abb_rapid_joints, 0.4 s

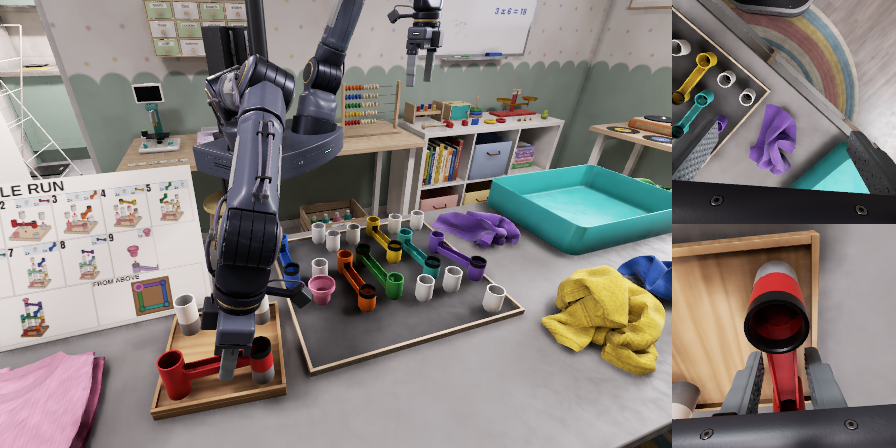R joints 27 72 -49 41 17 62 89, 458 -638 846, -18 -19 -97, 72 -69 1, 34. L joints -27 25 -4 85 -17 80 28, 431 99 1178, 0 0 -100, 0 100 0, 110. Torso joints 590. Base. Camera 794 -842 1298, -48 72 -50, 83 56 1
T_ROB_R: MoveAbsJ [26.5,72.1,-49.2,40.9,17.2,62.5,88.8], vmax, fine, tool0;
T_ROB_R: g_MoveTo 34.2;
T_ROB_L: MoveAbsJ [-27.2,24.9,-3.7,85.2,-16.6,79.6,28.2], vmax, fine, tool0;
T_ROB_L: g_MoveTo 110.0;
Set_torso [590.4];
Set_base [0.0,0.0,0.0];

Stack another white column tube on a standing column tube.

T_ROB_R: MoveAbsJ [26.0,71.3,-49.5,41.7,17.0,62.5,88.8], vmax, fine, tool0;
T_ROB_R: g_MoveTo 34.5;
T_ROB_L: MoveAbsJ [-27.2,24.9,-3.7,85.3,-16.6,79.5,28.3], vmax, fine, tool0;
